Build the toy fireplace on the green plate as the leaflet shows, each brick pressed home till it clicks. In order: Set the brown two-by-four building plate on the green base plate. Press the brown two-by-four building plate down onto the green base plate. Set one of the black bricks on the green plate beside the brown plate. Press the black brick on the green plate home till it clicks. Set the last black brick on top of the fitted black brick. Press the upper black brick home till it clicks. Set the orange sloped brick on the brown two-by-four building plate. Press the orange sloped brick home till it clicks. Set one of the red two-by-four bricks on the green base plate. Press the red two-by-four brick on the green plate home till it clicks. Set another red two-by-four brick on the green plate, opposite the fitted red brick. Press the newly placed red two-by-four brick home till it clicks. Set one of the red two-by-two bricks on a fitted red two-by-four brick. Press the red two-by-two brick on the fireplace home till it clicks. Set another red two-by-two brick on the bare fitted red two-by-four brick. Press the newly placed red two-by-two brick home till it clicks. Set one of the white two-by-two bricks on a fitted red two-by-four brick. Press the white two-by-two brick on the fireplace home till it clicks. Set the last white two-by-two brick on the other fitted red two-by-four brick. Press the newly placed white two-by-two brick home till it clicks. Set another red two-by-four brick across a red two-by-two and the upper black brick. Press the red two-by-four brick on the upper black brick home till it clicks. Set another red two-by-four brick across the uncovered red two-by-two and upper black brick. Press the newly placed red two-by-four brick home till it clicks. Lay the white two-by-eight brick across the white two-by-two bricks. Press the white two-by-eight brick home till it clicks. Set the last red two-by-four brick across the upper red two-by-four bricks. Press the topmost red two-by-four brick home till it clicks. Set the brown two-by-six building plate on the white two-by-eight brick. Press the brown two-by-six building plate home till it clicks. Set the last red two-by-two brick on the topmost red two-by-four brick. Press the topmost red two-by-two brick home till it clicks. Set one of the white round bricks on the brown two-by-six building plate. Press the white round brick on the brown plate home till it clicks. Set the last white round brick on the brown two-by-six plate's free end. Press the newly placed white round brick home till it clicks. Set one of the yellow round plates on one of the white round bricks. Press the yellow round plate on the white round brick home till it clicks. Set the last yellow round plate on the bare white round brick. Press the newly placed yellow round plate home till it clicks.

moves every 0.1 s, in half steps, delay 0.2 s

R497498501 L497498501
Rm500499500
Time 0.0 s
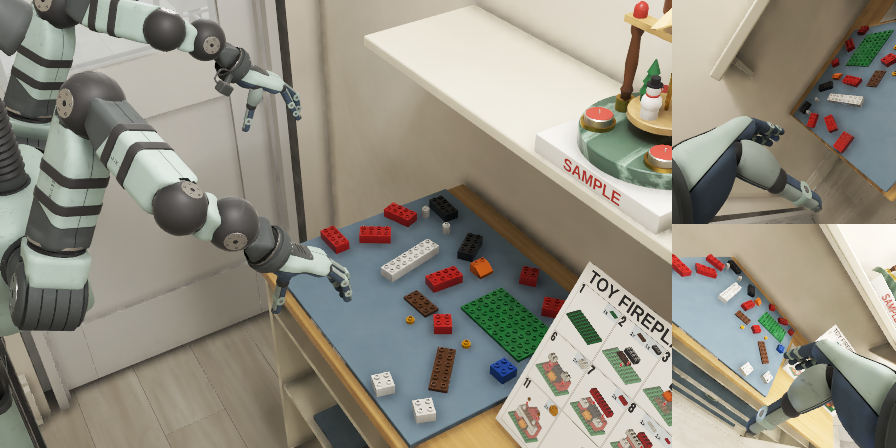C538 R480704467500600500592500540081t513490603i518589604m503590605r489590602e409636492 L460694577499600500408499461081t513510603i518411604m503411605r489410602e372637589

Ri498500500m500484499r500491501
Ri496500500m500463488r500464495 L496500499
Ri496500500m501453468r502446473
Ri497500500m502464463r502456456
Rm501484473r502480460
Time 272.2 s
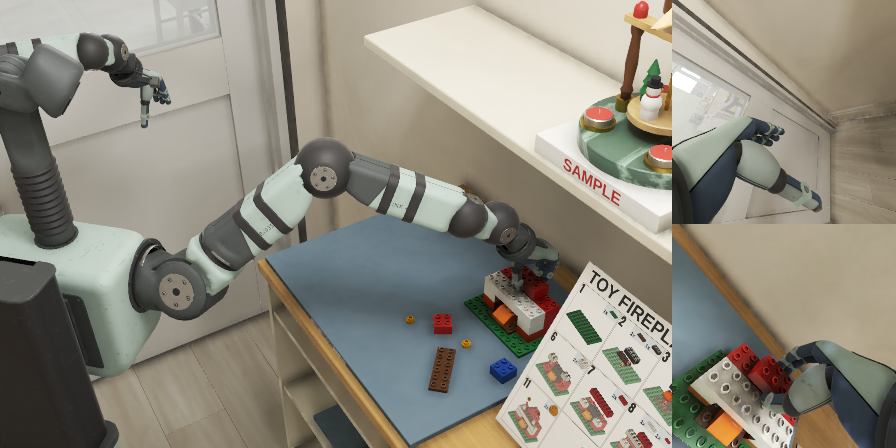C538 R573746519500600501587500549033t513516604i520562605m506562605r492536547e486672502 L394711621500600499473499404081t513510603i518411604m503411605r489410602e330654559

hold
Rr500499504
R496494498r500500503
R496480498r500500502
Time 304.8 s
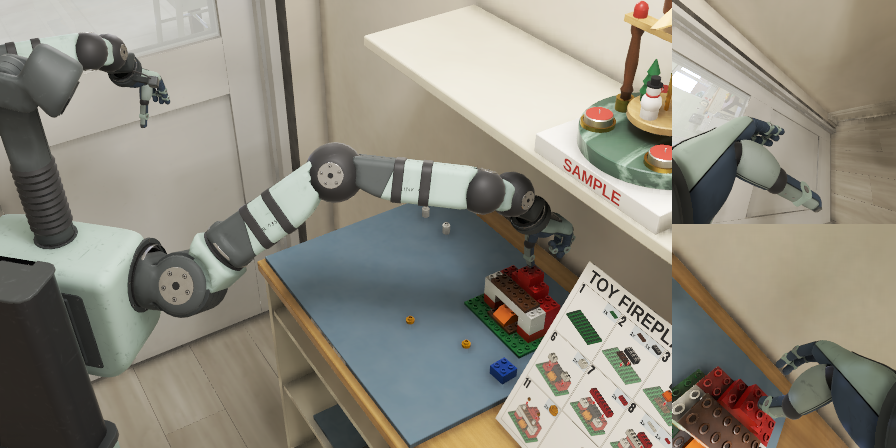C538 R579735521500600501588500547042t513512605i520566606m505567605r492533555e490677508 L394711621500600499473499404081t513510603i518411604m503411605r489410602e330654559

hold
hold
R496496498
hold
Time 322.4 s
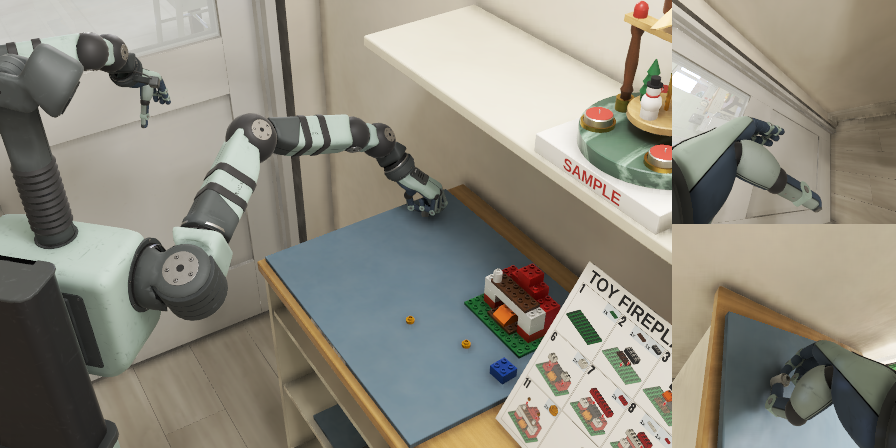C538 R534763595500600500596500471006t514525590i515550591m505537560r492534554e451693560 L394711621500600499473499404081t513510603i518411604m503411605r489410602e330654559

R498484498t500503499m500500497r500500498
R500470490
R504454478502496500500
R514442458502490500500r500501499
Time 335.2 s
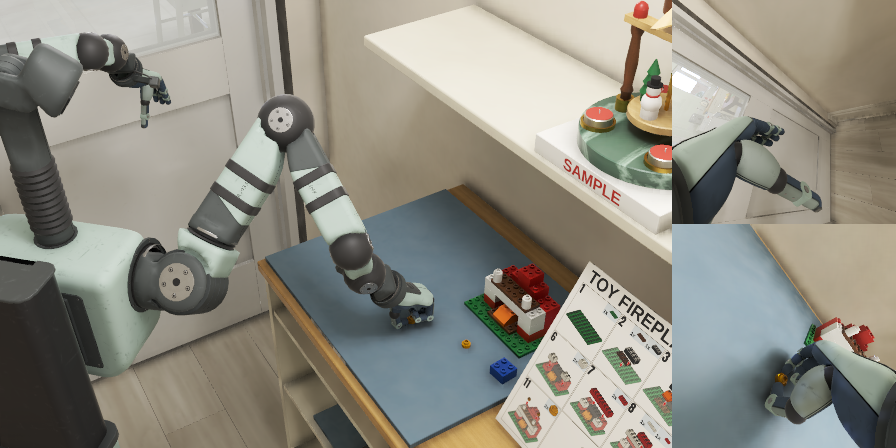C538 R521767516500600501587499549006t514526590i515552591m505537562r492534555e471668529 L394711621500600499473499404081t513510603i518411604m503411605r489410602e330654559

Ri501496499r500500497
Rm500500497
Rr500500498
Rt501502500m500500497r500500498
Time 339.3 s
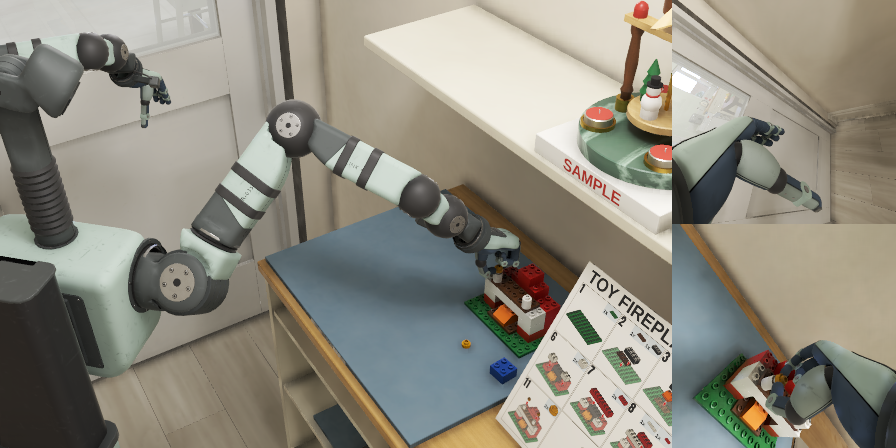C538 R560744522514599495587490548005t515526590i515550591m505537555r491536548e474669527 L394711621500600499473499404081t513510603i518411604m503411605r489410602e330654559

hold
R498500498
hold
R498500498
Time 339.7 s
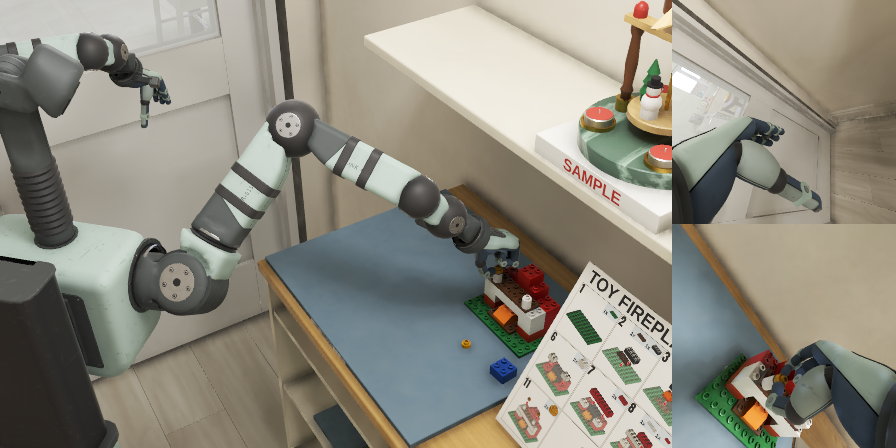C538 R560744522514599495587490548005t515526590i515550591m505537555r491536548e474669527 L394711621500600499473499404081t513510603i518411604m503411605r489410602e330654559

hold
hold
Rt500502499i500498499
Rt500500501i500499500
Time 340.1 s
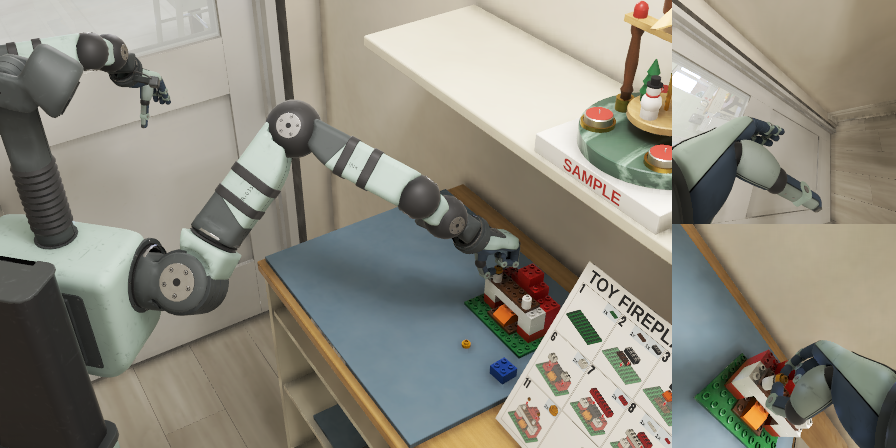C538 R560744522514599495587490548005t515526590i515550591m505537555r491536548e474669527 L394711621500600499473499404081t513510603i518411604m503411605r489410602e330654559

Rt500499500i500501500
Rt500499500
Rt500499500i500501500
Rt500498500i500502500
Rt499494501i499506500
Rt499494500i499507500m500500504r500499504
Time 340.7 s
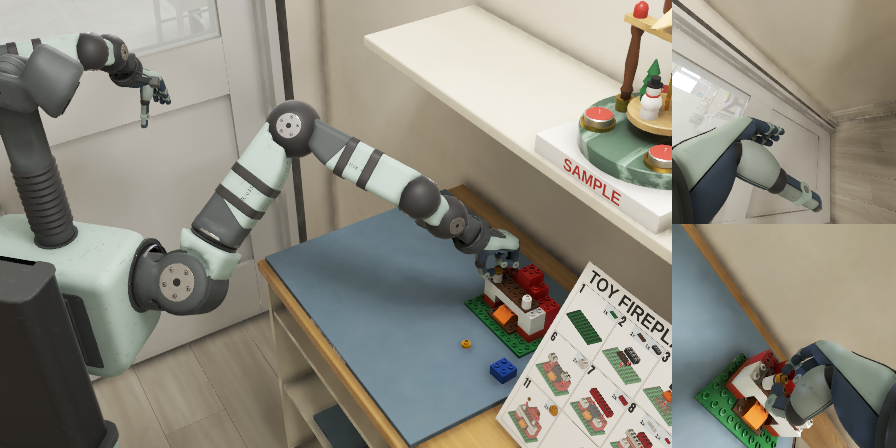C538 R560744522514599495587490548007t515525590i515552591m505537555r491536548e474669527 L394711621500600499473499404081t513510603i518411604m503411605r489410602e330654559

Rt500497500i499505500m500500505
Rm500500505r500499505
R498494500502500502500m500500504r500499504
R498486500504500508500m500500503
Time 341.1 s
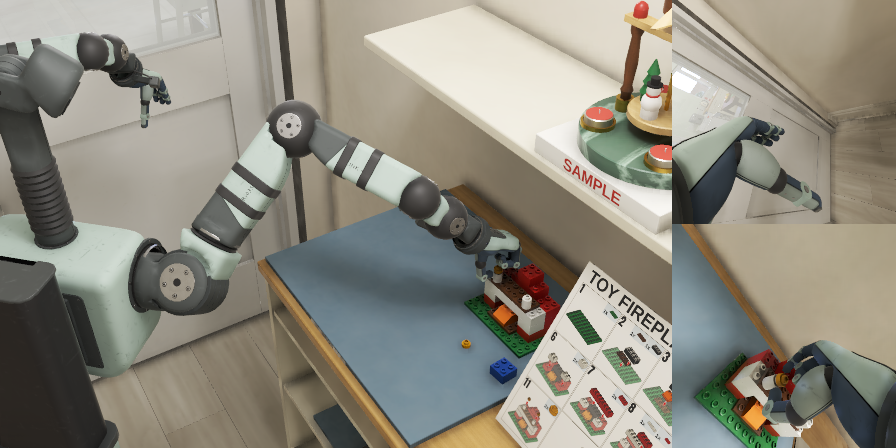C538 R560744522514599495587490548016t514519591i514558591m505537558r491535551e474669527 L394711621500600499473499404081t513510603i518411604m503411605r489410602e330654559

R502480500504500512500
R508476504504500512500r500500501
R514482508504500512500
R516492510504500512500
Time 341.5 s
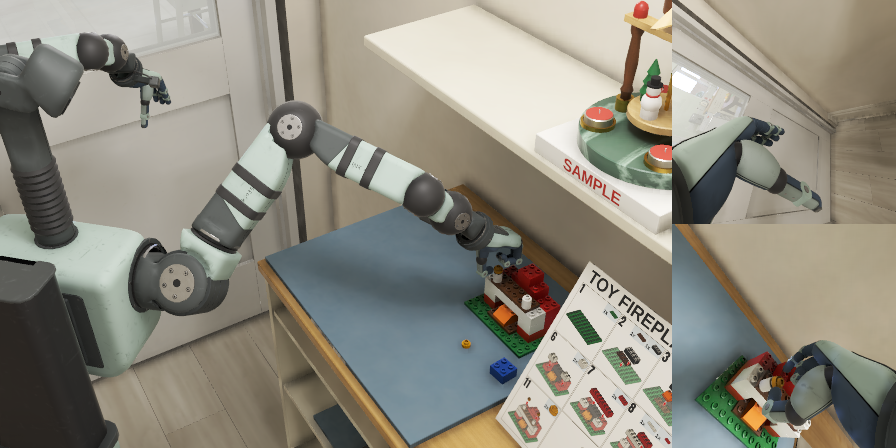C538 R560742522509600497587494548015t514520591i514559591m505537562r491534555e475668525 L394711621500600499473499404081t513510603i518411604m503411605r489410602e330654559

R512502506504500510500
R504506502
R498512500
R496520498
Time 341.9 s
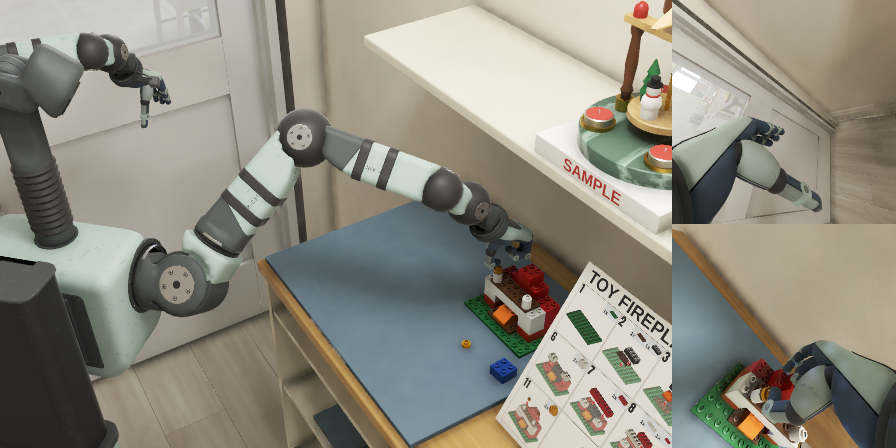C538 R563740524500600500588500548015t514520591i514559591m505537562r491534555e479669520 L394711621500600499473499404081t513510603i518411604m503411605r489410602e330654559

R496522498
R498518498
R500510498
R500496498
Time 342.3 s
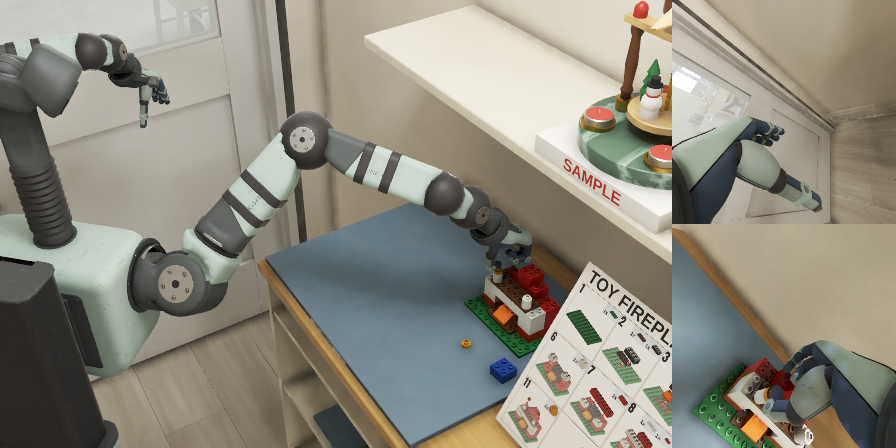C538 R563742524501600500588499548014t514521589i514559591m505537562r491534555e480670520 L394711621500600499473499404081t513510603i518411604m503411605r489410602e330654559

R500480498t500497503
R498464498t500498503
R494462496t500499501
R494476496t500501500
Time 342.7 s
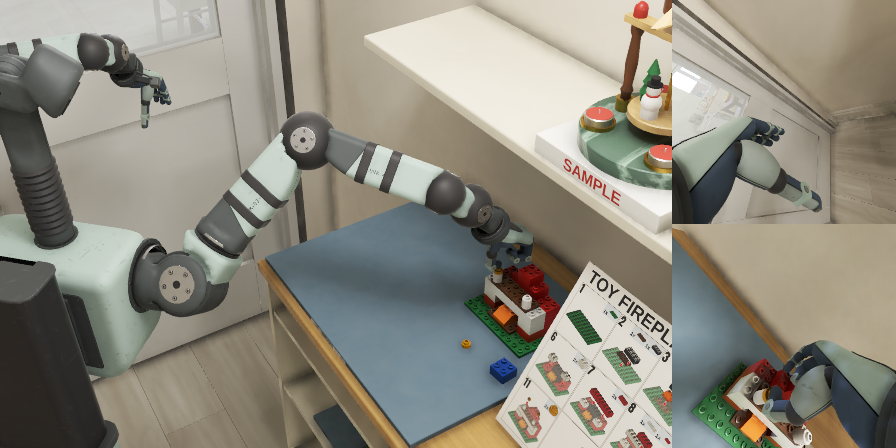C538 R564741524500600500588500548015t514520590i514559591m505537562r491534555e479670519 L395711621500600499473499404081t513510603i518411604m503411605r489410602e330654559

Rt500501499
hold
hold
hold
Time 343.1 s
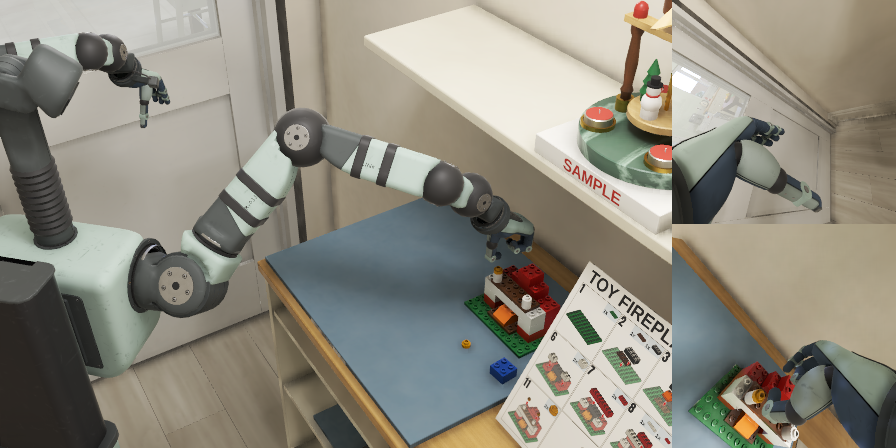C538 R563736524500600500588500548016t514519591i514559591m505537562r491534555e478668518 L394711621500600499473499404081t513510603i518411604m503411605r489410602e330654559

hold
R496494500
hold
hold
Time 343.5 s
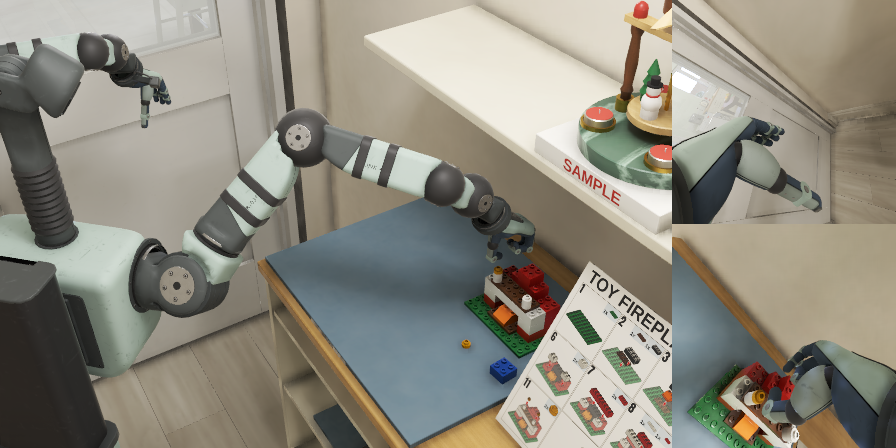C538 R563736524500600500588500548015t514520591i514559591m505537562r491534555e478668518 L394711621500600499473499404081t513510603i518411604m503411605r489410602e330654559

hold
R498510498
R498522498
R498522498
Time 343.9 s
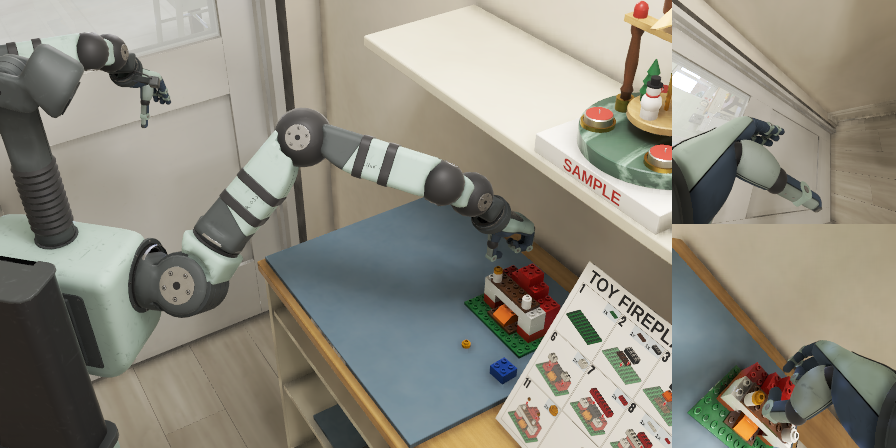C538 R563736524500600500588500548015t514520591i514559591m505537562r491534555e478668518 L394711621500600499473499404081t513510603i518411604m503411605r489410602e330654559

R498518498
R496520498
R496522498
R496516498
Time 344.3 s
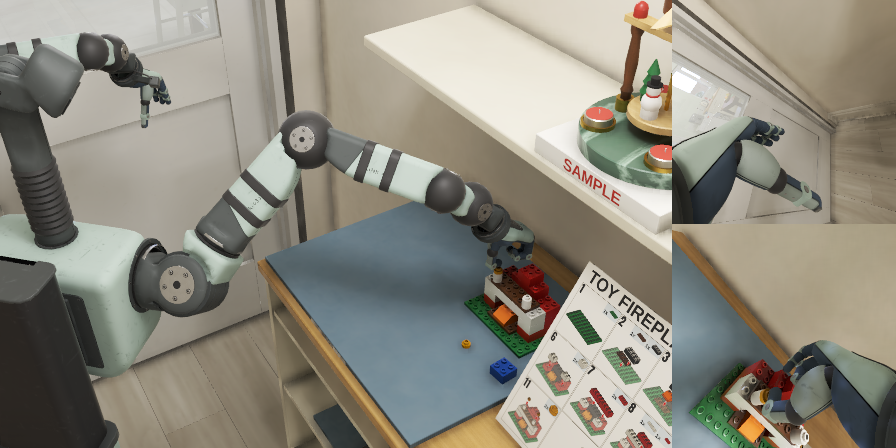C538 R564741524500600500588500548015t514520591i514559591m505537562r491534555e479669519 L394711621500600499473499404081t513510603i518411604m503411605r489410602e330654559

hold
R502502498
R502486498t501498503
R500470498
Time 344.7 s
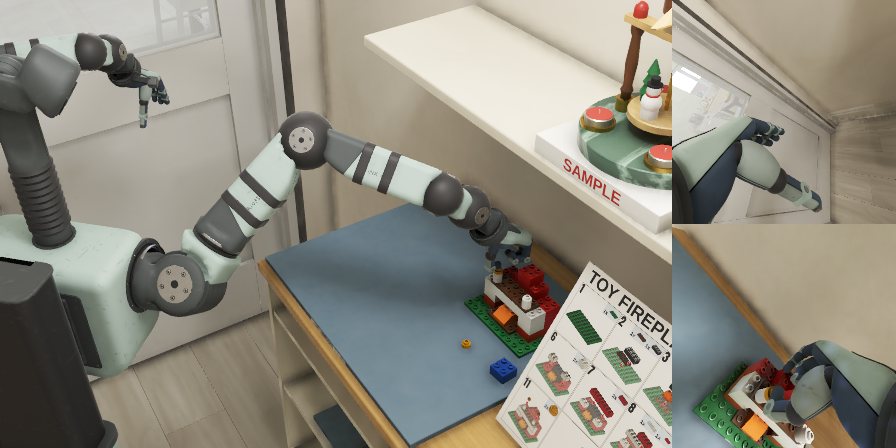C538 R563742524500600500588500548014t513521588i514559591m505537562r491534555e480670520 L394711621500600499473499404081t513510603i518411604m503411605r489410602e330654559

R496458498
R492468498
Rt500500499
hold
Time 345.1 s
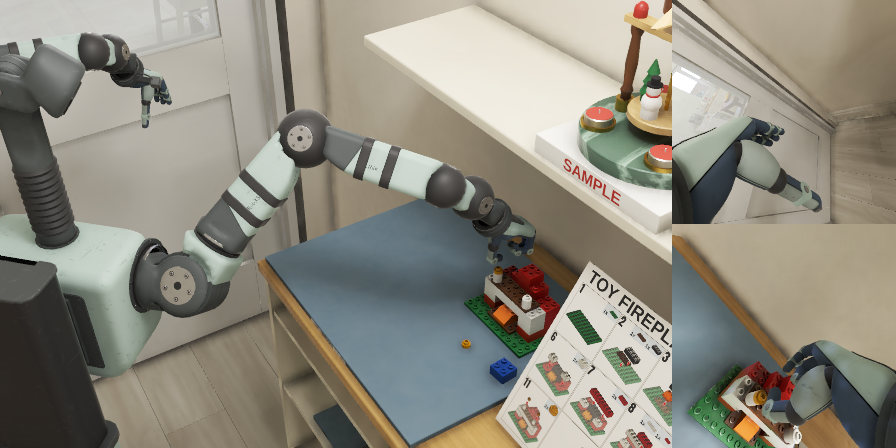C538 R564737524500600500588500548015t514520591i514559591m505537562r491534555e478668518 L394711621500600499473499404081t513510603i518411604m503411605r489410602e330654559

hold
hold
hold
R490492490
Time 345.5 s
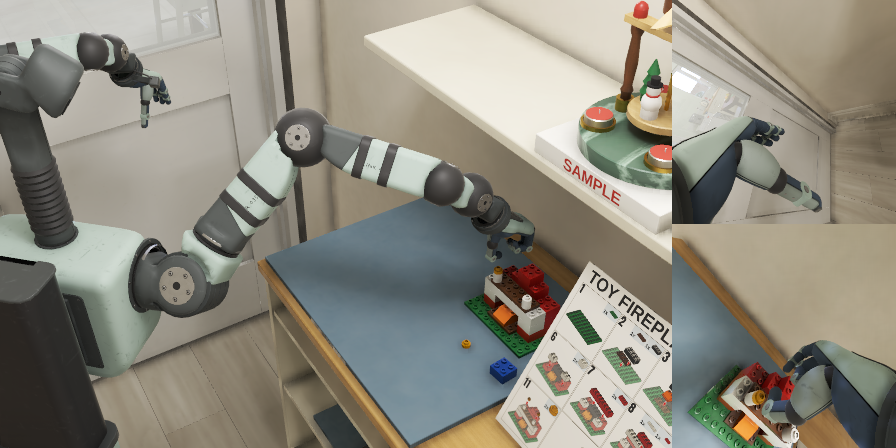C538 R564736524500600500588500548015t514520590i514559591m505537562r491534555e478668518 L394711621500600499473499404081t513510603i518411604m503411605r489410602e330654559

R482492480
R468502462e492492502
R456514446e490492502
R447528436
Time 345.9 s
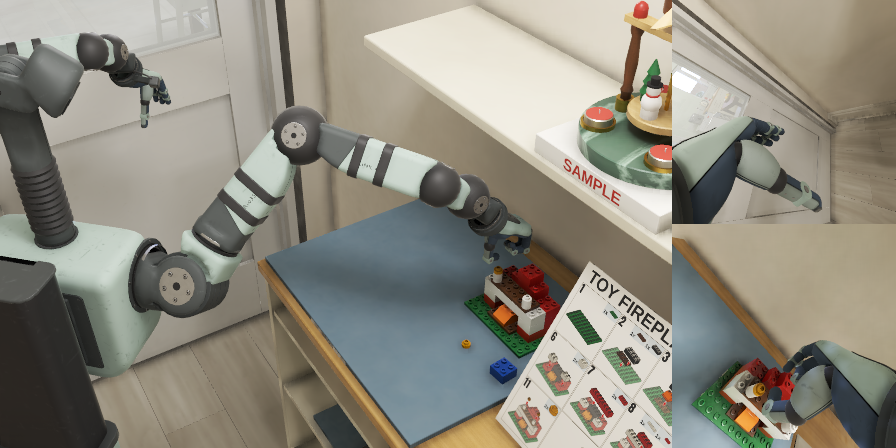C538 R562736522500600500588500548015t514520590i514559591m505537562r491534555e477666518 L394711621500600499473499404081t513510603i518411604m503411605r489410602e330654559

R443538434
R445548434
R451550440
R466542458500500500500
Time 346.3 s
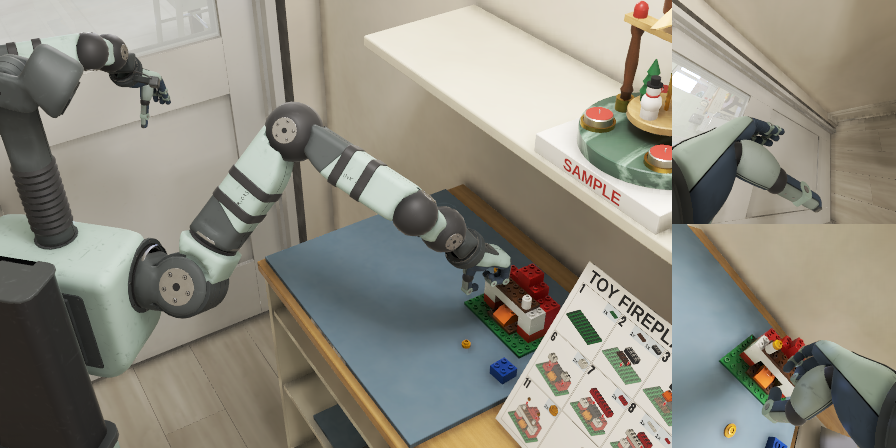C538 R550743508500600500588500548015t514520590i514559591m505537562r491534555e475664517 L394711621500600499473499404081t513510603i518411604m503411605r489410602e330654559

R478530474
R488516486
hold
hold
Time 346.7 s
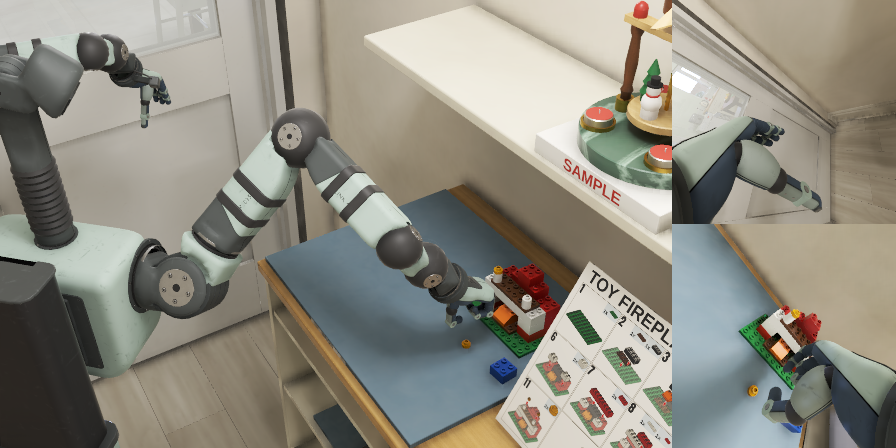C538 R544751500500600500587500549015t514520590i514559591m505537562r491534555e477665514 L394711621500600499473499404081t513510603i518411604m503411605r489410602e330654559

hold
R498528500
R496558498
R496564498
R498552498
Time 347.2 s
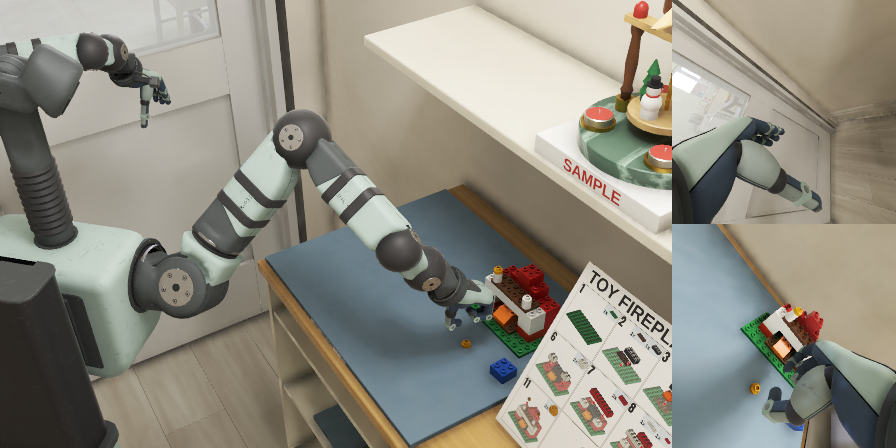C538 R543754500500600500587500549015t514520590i514559591m505537562r491534555e479667514 L394711621500600499473499404081t513510603i518411604m503411605r489410602e330654559

R498534498
R496520498
hold
hold
